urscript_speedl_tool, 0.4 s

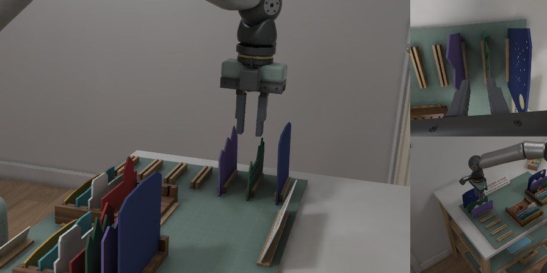R 96 288 1050, -1 100 0, 96 0 -27, 24. Base. Camera 413, 1 28 96, 100 -5 0

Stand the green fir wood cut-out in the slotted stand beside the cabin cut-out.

speedl(in_tool([0.037, 0.037, 0.035, 0.00, 0.00, 0.00]), a=5)
rq_move(198)
set_base([0.000, 0.000, 0.000])
